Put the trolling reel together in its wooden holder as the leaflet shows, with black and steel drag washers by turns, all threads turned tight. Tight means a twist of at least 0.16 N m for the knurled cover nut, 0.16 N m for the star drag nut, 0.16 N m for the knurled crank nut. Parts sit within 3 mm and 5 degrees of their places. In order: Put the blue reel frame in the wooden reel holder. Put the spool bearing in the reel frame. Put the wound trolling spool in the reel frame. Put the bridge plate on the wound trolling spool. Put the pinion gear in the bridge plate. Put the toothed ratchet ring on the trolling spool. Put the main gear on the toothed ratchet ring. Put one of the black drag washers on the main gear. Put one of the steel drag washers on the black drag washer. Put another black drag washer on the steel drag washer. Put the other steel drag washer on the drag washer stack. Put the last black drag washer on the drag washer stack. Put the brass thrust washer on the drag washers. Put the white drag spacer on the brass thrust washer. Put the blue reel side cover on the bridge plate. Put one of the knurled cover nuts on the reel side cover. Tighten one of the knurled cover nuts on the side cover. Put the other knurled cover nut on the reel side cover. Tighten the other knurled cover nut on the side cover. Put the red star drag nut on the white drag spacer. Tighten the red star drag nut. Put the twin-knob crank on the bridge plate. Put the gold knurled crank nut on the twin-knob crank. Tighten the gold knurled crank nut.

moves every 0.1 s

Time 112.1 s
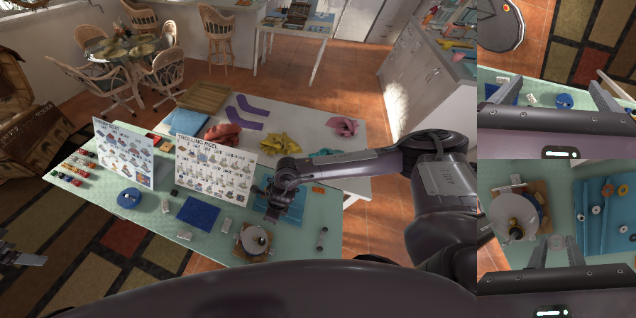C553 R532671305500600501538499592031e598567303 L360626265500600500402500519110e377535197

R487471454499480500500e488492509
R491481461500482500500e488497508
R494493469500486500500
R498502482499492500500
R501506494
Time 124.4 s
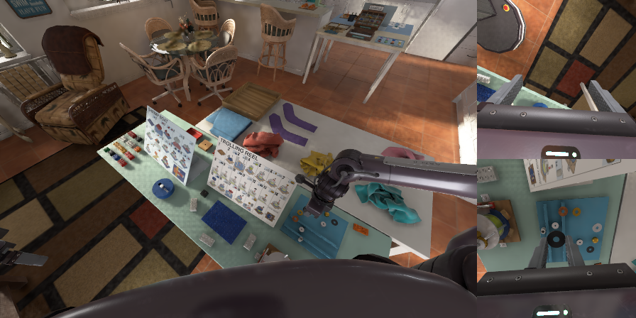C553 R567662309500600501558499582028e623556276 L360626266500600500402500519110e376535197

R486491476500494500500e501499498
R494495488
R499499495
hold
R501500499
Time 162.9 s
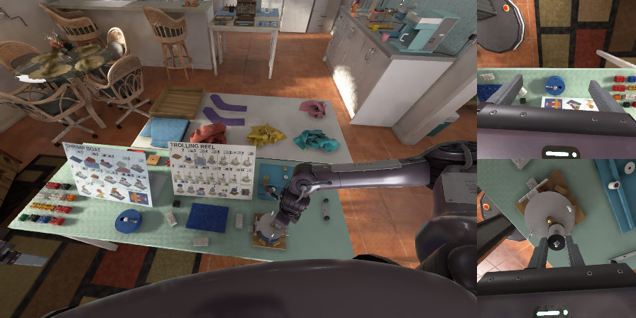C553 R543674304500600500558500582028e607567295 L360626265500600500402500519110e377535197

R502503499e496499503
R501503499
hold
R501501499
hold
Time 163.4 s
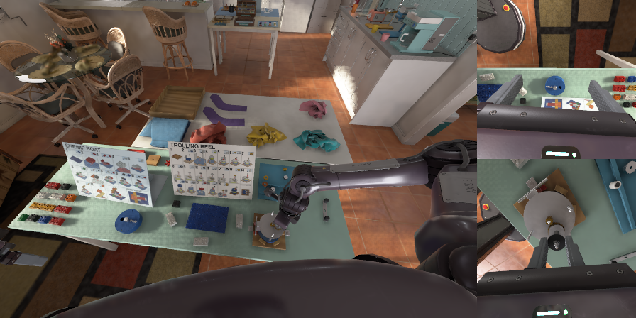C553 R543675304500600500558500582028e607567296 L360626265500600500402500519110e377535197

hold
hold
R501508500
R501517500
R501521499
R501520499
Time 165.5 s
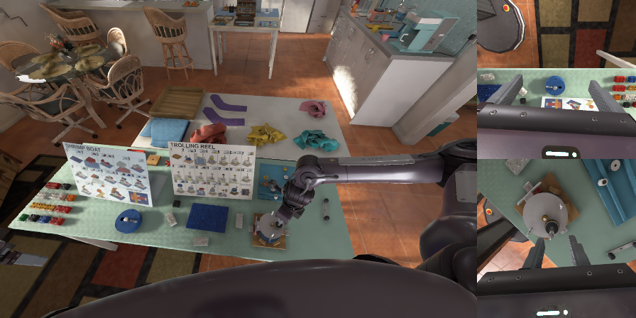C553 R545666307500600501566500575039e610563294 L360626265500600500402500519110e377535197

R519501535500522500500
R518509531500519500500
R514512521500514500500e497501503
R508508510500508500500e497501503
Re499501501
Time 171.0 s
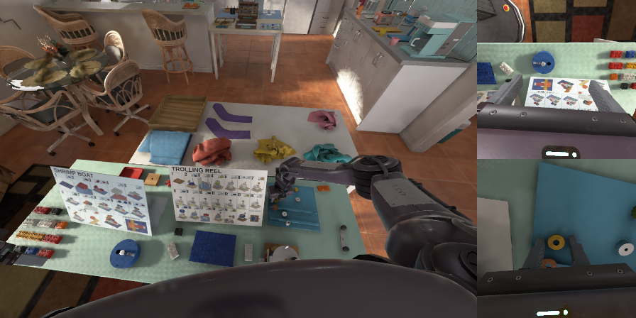C553 R549710342499600501599500516039e584587302 L360626265500600500402500519110e377535196

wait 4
R501500499500500500495
hold
hold
R500485499
R502470497
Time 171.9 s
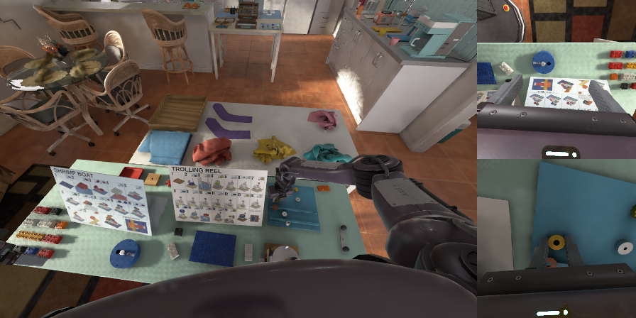C553 R549708342500600500599500516027e585586302 L360626265500600500402500519110e377535196

R510465489500497500500
R517466478500491500500e533474492
R518463469500483500500e536470488
R513459463500475500500
R501458463499468500500
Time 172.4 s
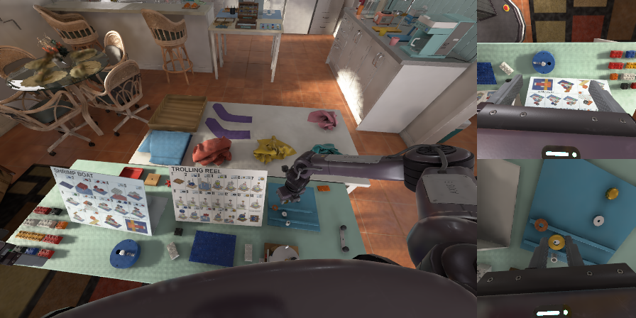C553 R556688330500600502592500539027e604571296 L360626265500600500402500519110e377535196

R491461468499465500500
R486471476499468499500 L500500500
R485481484500475499500
R491491492500486500500
R498497497499495500500
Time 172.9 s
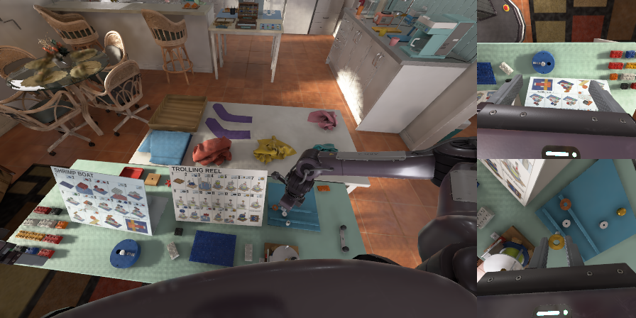C553 R550674319500600501562499578027e609564295 L360627265500600500402500519110e377535197

hold
hold
hold
hold
B498502495
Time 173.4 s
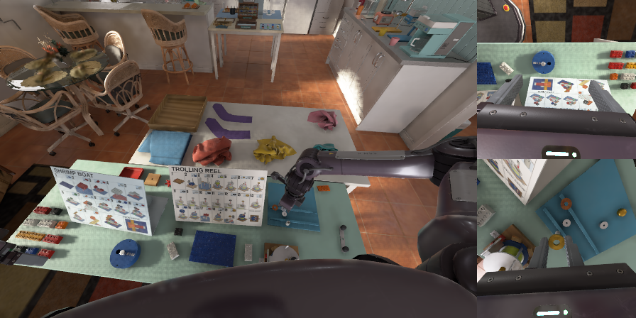C553 R550674319500600500561500579027e608564295 L360627265500600500402500519110e377535197

B494507482
B488513465
B484519450
B481522442
B481523441
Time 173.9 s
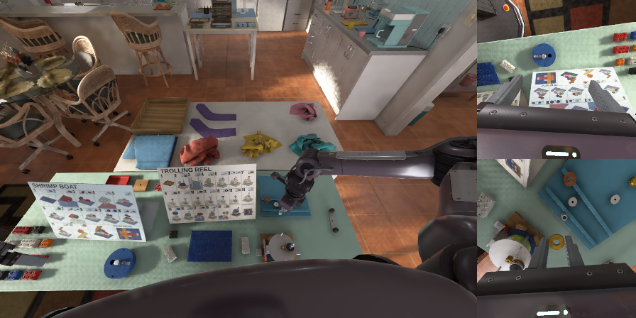C553 R550674319500600500561500579027e608564294 L360626265500600500402500519110e376535196

B482521446
B486516458
B492509476
hold
hold
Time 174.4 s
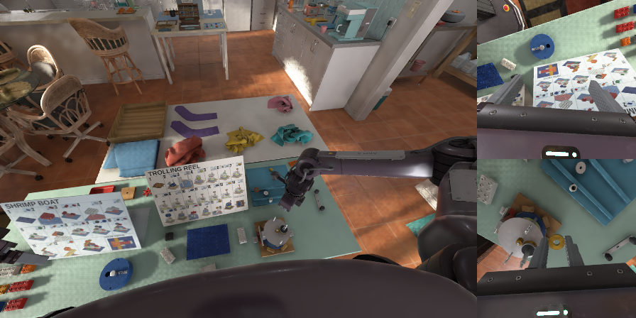C553 R550674320500600500561500579027e609564296 L361627266500600500402500519110e377536198

hold
hold
hold
hold
hold
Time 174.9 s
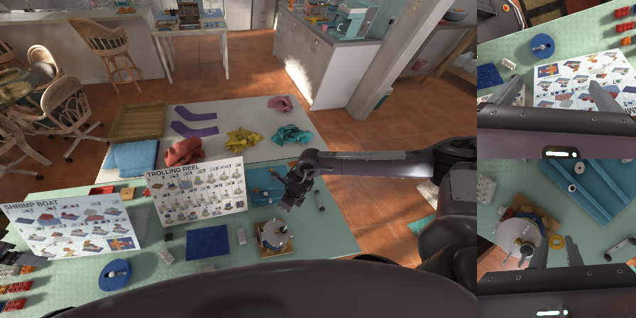C553 R550674319500600500561500579027e608564295 L360626265500600500402500519110e377535197

hold
hold
hold
R502491490500496500500
R502482479500491500500
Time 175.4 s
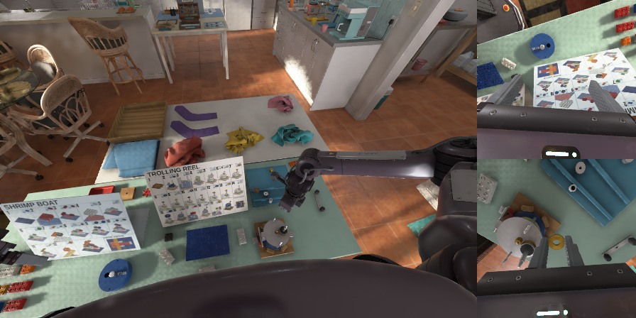C553 R550672317500600500559500580027e609563294 L360627265500600500402500519110e377535196

R502477465500486500500
R501477455500483500500
R500483459500484500500
R500492469499487500500
R500501483499493500500
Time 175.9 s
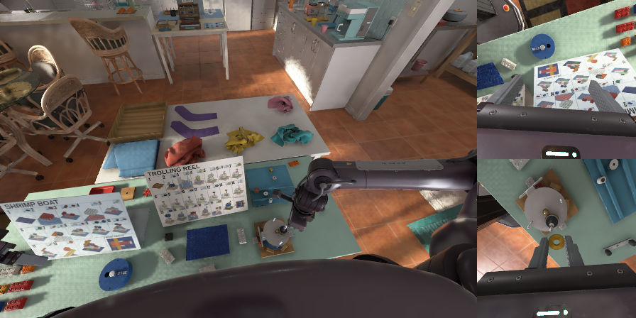C553 R550663299500600500536500593027e615560288 L360626266500600500402500519110e376535197

R500506495
R501505499
R501502499
hold
hold
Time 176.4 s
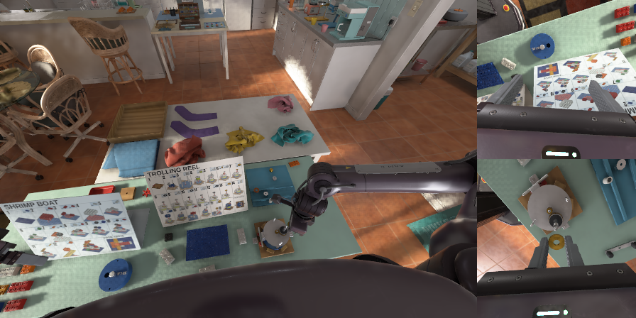C553 R550665297500600500534500594027e615561287 L360627265500600500402500519110e377535197

R497504500
R493510502
R494512502
R497511501501500501500
R500509499
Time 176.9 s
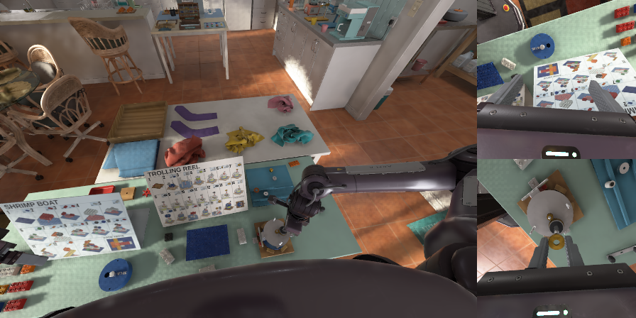C553 R547669298500600500534500594027e613564290 L360627265500600500402500519110e377535197

R502507499
R501506499
R500506499
R500506500
R501505500
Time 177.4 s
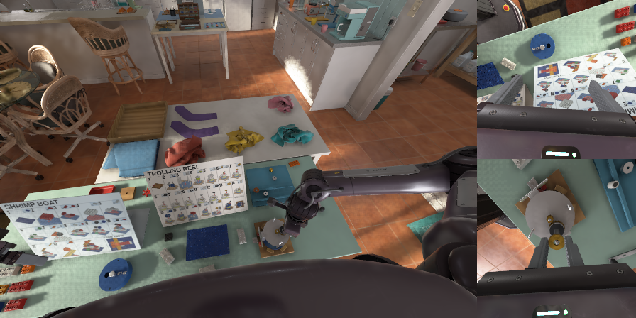C553 R547673298499600501534500594027e612565291 L360627265500600500402500519110e376535197

hold
hold
hold
R501500499
hold
R501497499
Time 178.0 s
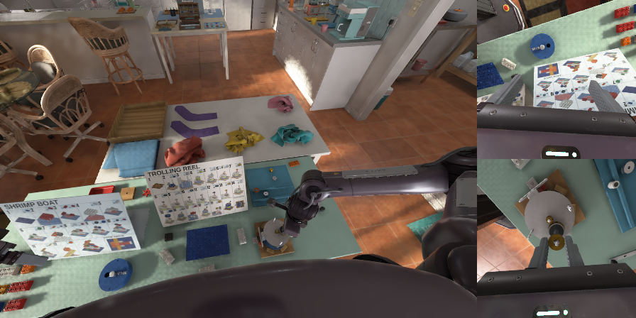C553 R547674298499600501534500594027e612566291 L360627265500600500402500519110e377535197

R501494499
R502496499e498495503
R502500500e496497504
R501502500e497501502
R501503499
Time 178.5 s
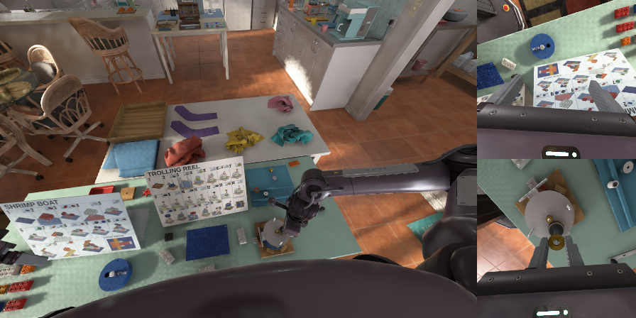C553 R547673298499600500534500594027e612564291 L360627265500600500402500519110e377535197

R501502499500500500500
R501502499
hold
hold
hold
R501501499
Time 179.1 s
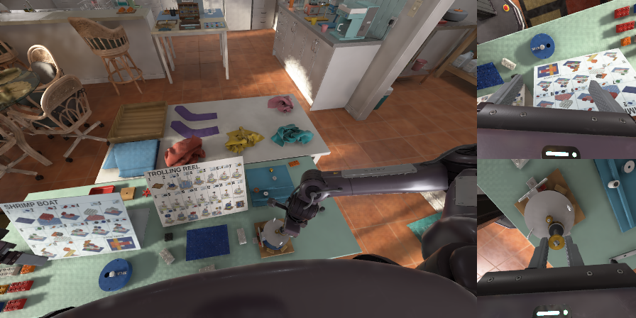C553 R547674298500600500534500594027e611565291 L360627265500600500402500519110e377535197

R501503499
R501503499
hold
hold
R501500499
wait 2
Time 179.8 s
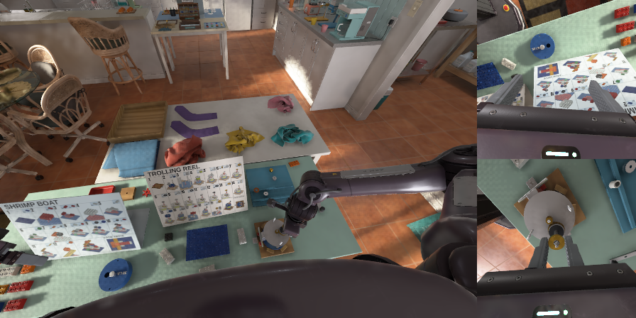C553 R547675298499600500534500594027e611565292 L360627265500600500402500519110e377535197

R501508499
R501517499
R501520499
R501518499
R501513500
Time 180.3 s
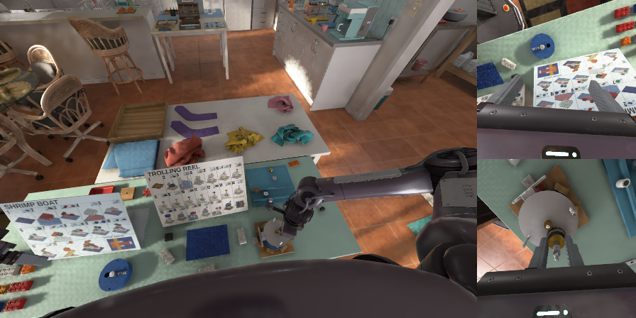C553 R547684298500600500534500594027e609569293 L360627265500600500402500519110e377535197

R501507500500500500510
R501502499500500500509
hold
hold
hold
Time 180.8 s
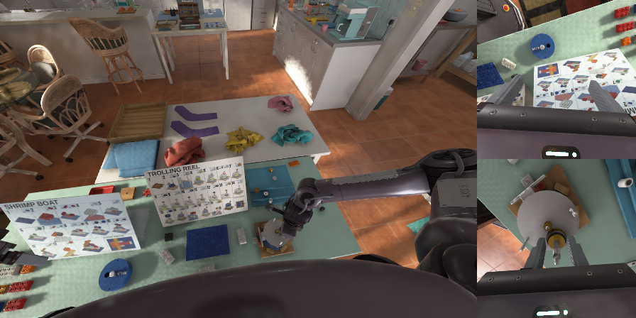C553 R547685298500600500534500594036e608570293 L360627265500600500402500519110e377535197

hold
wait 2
R501489499
R501476499
R501466500
R501462500500500500490
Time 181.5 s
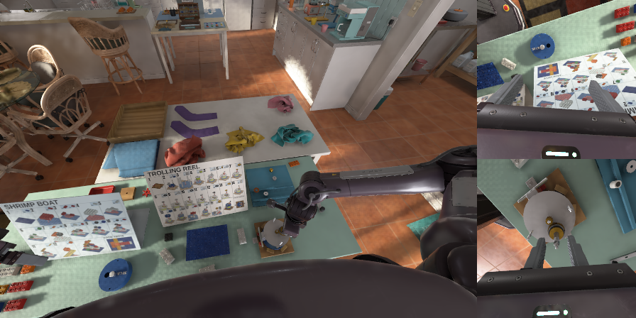C553 R547674298499600500534500594036e611566291 L360627265500600500402500519110e377535197

R500466508500502500500
R499476518500504500500
R497494533500505500500
R495511546500506500500e481502520
R494525551500507500500e474508524
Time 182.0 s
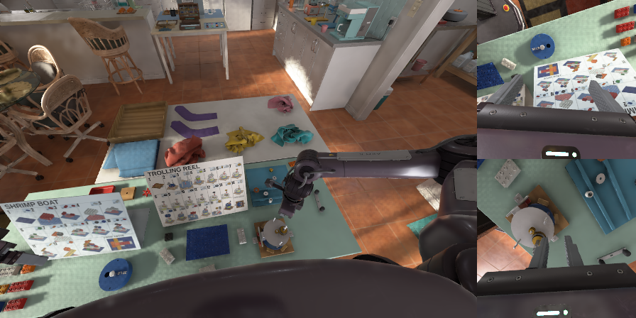C553 R545669315499600500542500591026e608563295 L360627266500600500402500519110e376536197

R494533553500507500500
R494539550500507500500
R495543545501507500500
R497545533501507500500
R498543520501506501500
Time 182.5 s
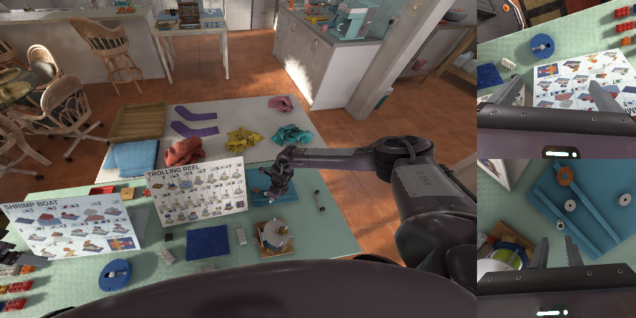C553 R542692338500600500554500584026e591574305 L360627265500600500402500519110e377535196

R500530509
R501515502
R501505499501500500500
hold
hold
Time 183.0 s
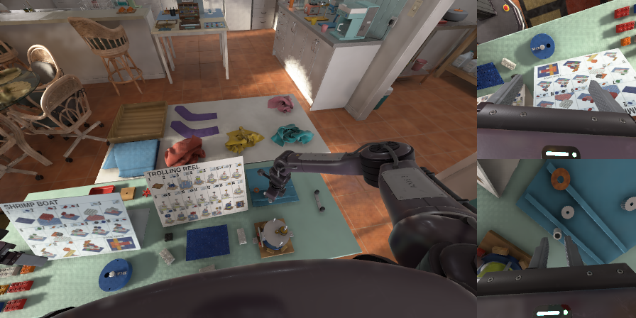C553 R541699340499600500555500583026e586579306 L360627265500600500402500519110e377535196

hold
R502508500500506500500
R502515500500511500500
R502516500
R501513500500502500500
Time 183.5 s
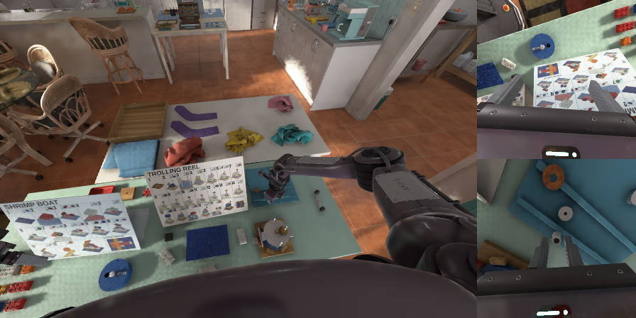C553 R542704340500600500563500577026e583582305 L360627265500600500402500519110e377535196

R501512499
R501511499
R501506499
hold
hold
R501499499500500500484
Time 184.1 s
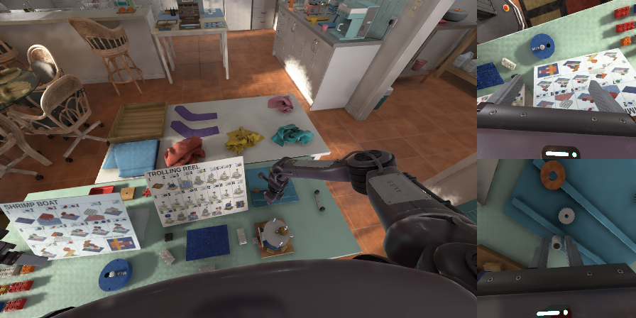C553 R542708340500600500563500577026e581585304 L360627265500600500402500519110e377535196

hold
hold
hold
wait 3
R501500500500500500494
R501500500500500500504
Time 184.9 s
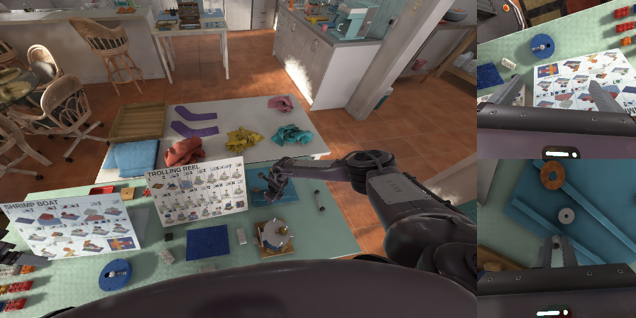C553 R542708340500600500563500577015e580585305 L360627265500600500402500519110e377535196

hold
hold
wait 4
R501484499
R501468497
R504459487500497500500
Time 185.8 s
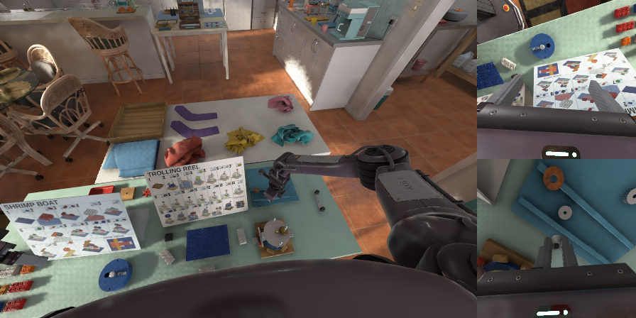C553 R542699339500600500563500578015e585581305 L360627265500600500402500519110e377535196

R506458473500494500500
R507457462500492500500
R508457454499491500500e533474487
R508457451499490500500
R508456452499491500500
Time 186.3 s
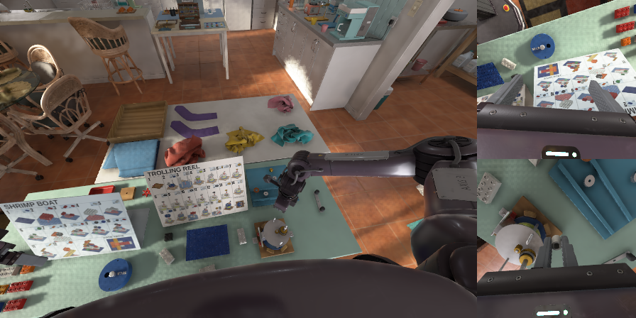C553 R545675318500600501550500587015e603567298 L360626265500600500402500519110e377535197

R508456454499491500500
R507459456499491500500
R507471462499492500500
R506486469500494500500
R504499482
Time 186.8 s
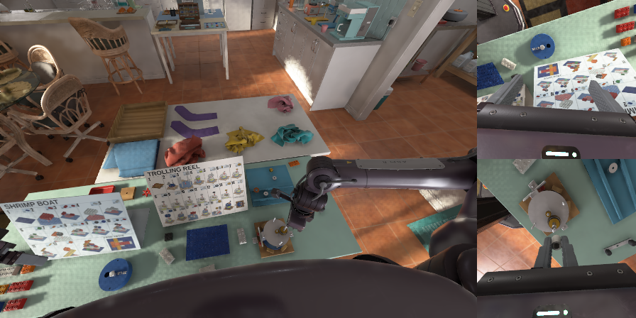C553 R548660298499600501538500593015e615560288 L360626266500600500402500519110e377535197

R502505494499499499500
R501505499
R501502499
hold
hold
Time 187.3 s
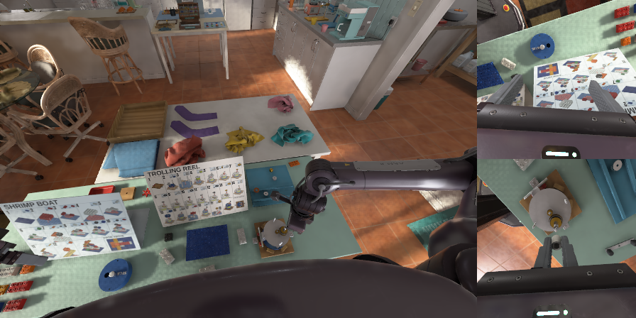C553 R548662298500600500537500593015e615561288 L360626265500600500402500519110e377535197

hold
hold
R500506500
R499512501501500501500
R499513500
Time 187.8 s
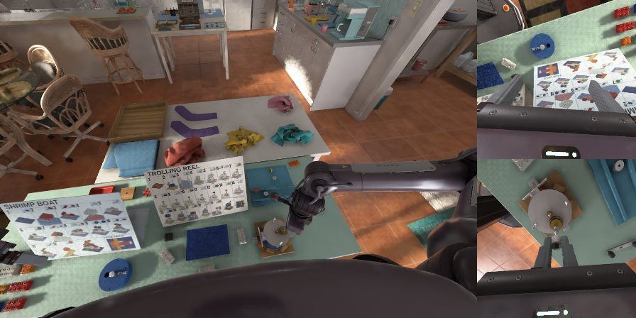C553 R548665298500600500537500593015e614562289 L360626265500600500402500519110e377535197

R499511499
R500509499
R501507499
R501506500
R501506500e496500504
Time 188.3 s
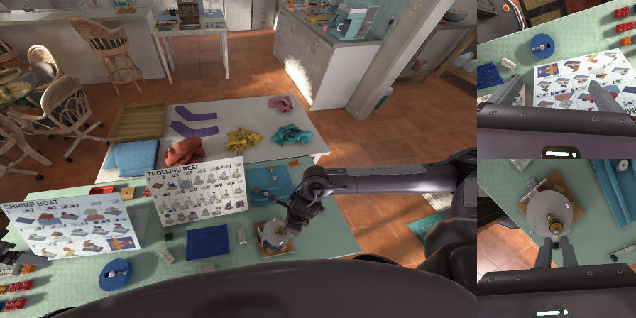C553 R547670298500600501537500593015e613564289 L360626265500600500402500519110e377535197

R501506499
R501505499
R501503499
hold
hold
R501502499
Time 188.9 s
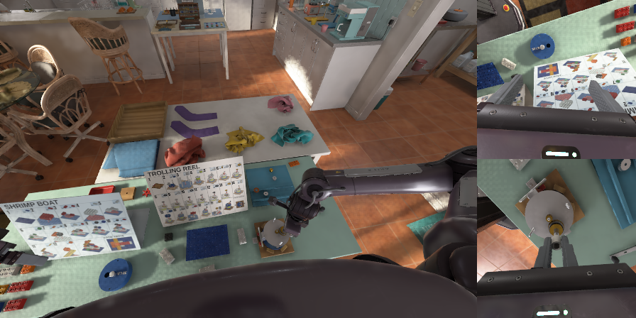C553 R547672298500600501537500593015e612565290 L360627265500600500402500519110e377535197

R501504499
hold
hold
hold
R501507499
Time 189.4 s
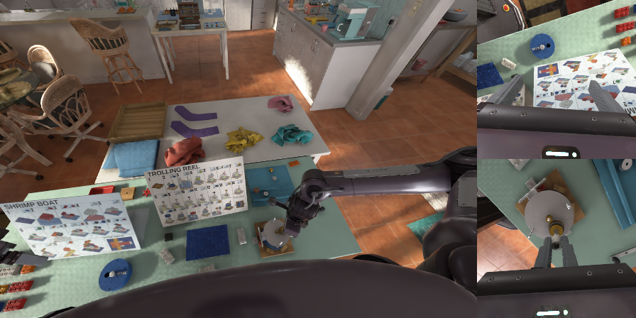C553 R547673298500600501537500593015e612565290 L360627265500600500402500519110e377535197

R501515499
R501518499
R501516499
R501512499
R501507499500500500510
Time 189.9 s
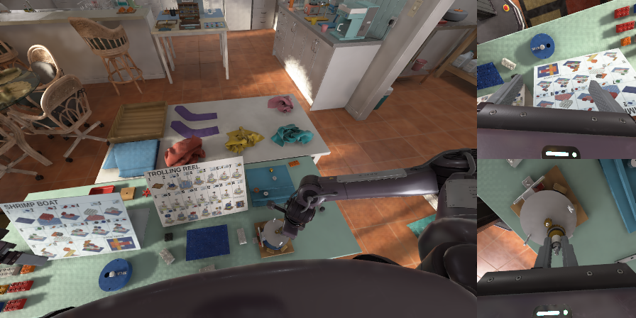C553 R547681298500600500537500593015e610569291 L360627265500600500402500519110e377535197

R501503499500500500509
R501500499
hold
hold
hold
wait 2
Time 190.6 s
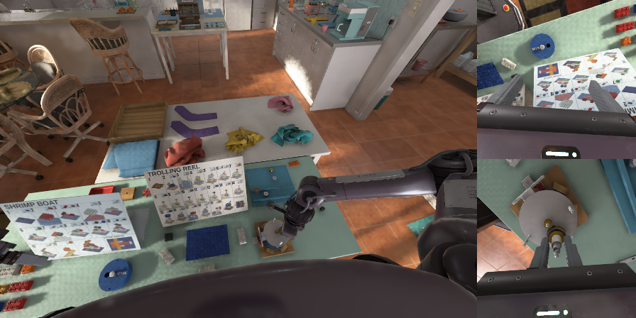C553 R547682298500600500537500593024e610569292 L360627265500600500402500519110e377535197

R501491499 L504510498500506500460
R501482499 L507524497500514500460e498495508
R501474500 L511538496500522500460
R503469500500501500500 L515549496500528501500
R510470504500507500500 L517555496501531501460
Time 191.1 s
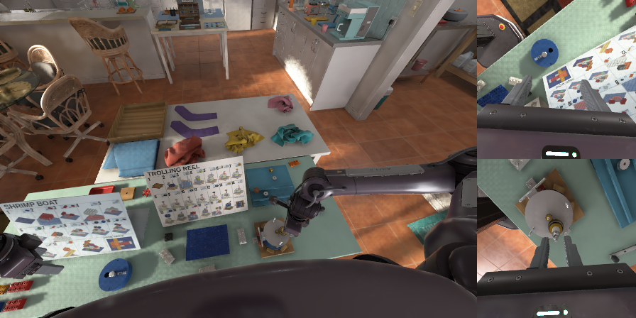C553 R548669298499600501539500592024e613564290 L365646264500600500416500554073e375535201

R519475510500514500500 L517557495501532500460
R530478516499519500500 L517557495500532500468
R538480520499522500500 L517557495500532501500
R542479521500523500500 L515557495501532501500
R542478520500523500500 L512556496501532500500
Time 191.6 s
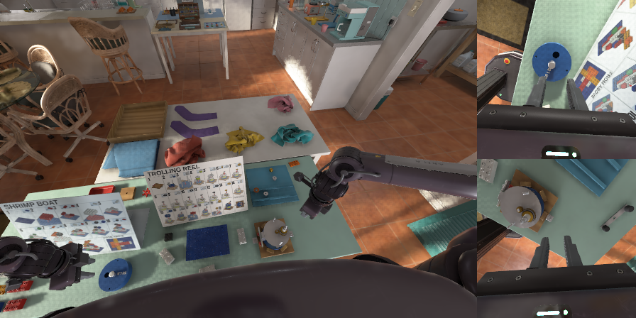C553 R566657308499600500571500571024e623556275 L373678262500600500462500592034e370548214

R541476519500523500500 L509552497501529500500
R540474519500522500500 L505544498500524501500
R539473518500522500500 L502529498500514501500
R539473518500522500500 L501514499501505500500
R540474519500522500500
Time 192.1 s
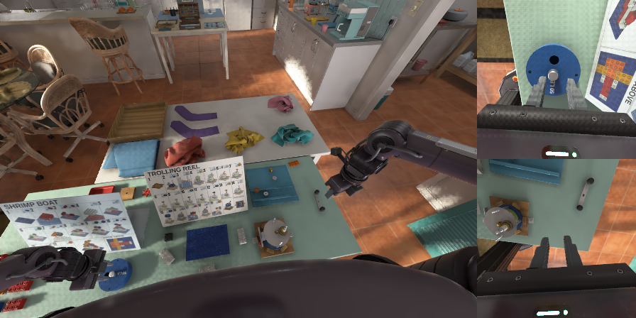C553 R588643319499600500594501535024e628552262 L375695262500600500490500600034e370562221

R538476518500521500500 L500500499
R530481515500517499500
R522487511500512499500
R511493506500506500500
hold
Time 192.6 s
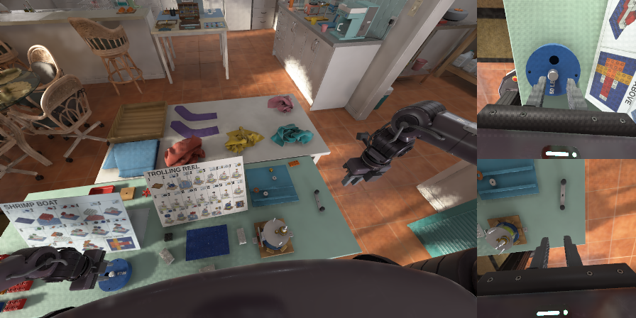C553 R599635326499600500599501512024e628551260 L375695262500600500490500600034e370562221

hold
R500500498
hold
hold
L501499499
L502498499
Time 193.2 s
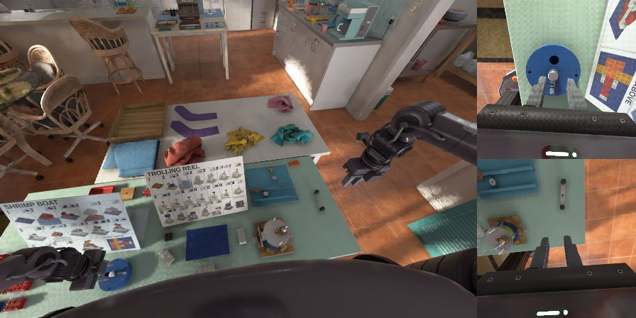C553 R599635326499600500599501512024e628551260 L375695262500600501490499600034e370562221

hold
hold
L499507496
L498515493499499500500
L499516495
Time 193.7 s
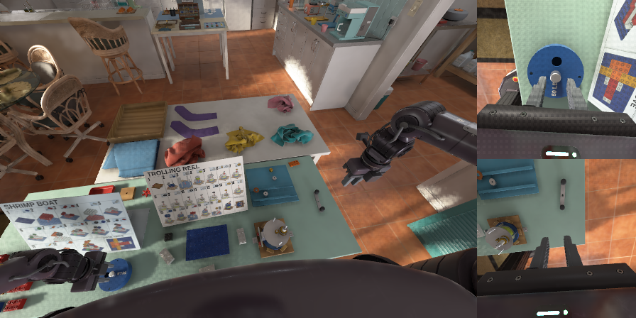C553 R599635326499600501599501512024e628551260 L375698260500600500490500599034e370564222

L500512498
L500511499
L500510499
hold
L501501499
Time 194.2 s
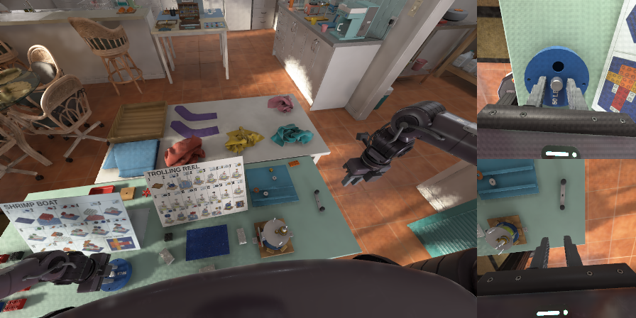C553 R599635326499600500599501512024e628551260 L375704260500600500489500599034e371568224

L500500499500500501477
hold
hold
hold
hold
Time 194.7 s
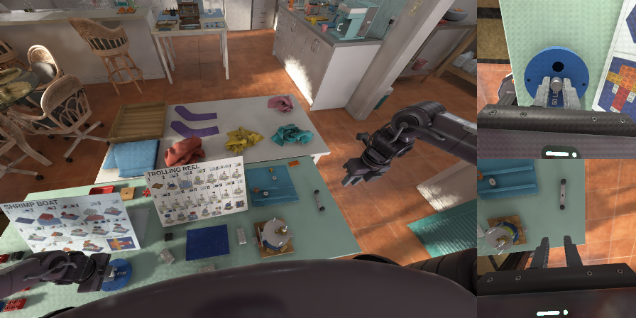C553 R599635326499600500599501512024e628551260 L375704260499600499489500599019e371568224

hold
hold
hold
L500493499
L500485499
L500477500
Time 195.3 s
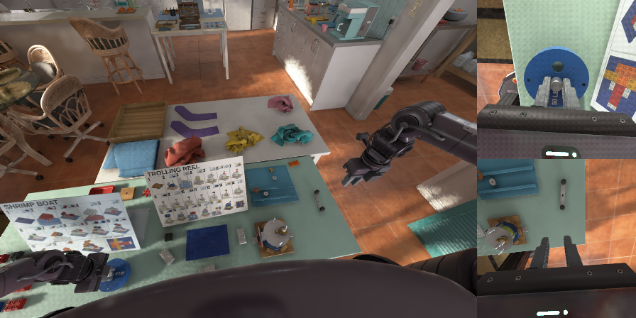C553 R599635326499600500599501512024e629551260 L375700260499600499489501599019e371566223

L502471500500503500500
L508465503500517500500
L517463507500533499500
L529468512500541499500
L538475516500544500500
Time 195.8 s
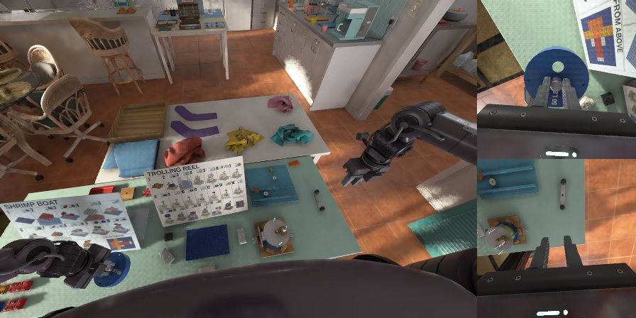C553 R599635326499600501599501512024e628551260 L384682264500600500539500592019e369555218

L543481518500544500500
L545485519500544500500
L546489519500544500500
L546490520500544499500e503520525
L546491519499544499500
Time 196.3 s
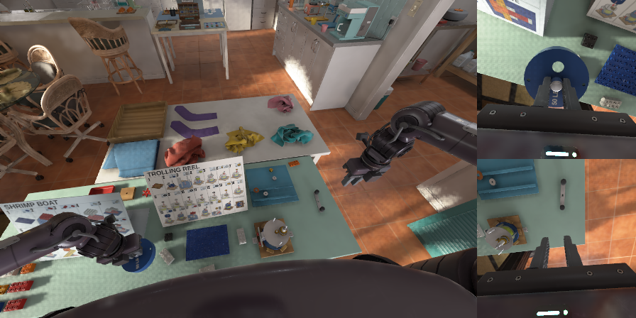C553 R599636326499600501599501512024e628551260 L409676275500600500595500532019e370563226

L546490520500544500500
L547491519500544500500
L547491519500544500500
L546490519500544500500
L544489518500543500500
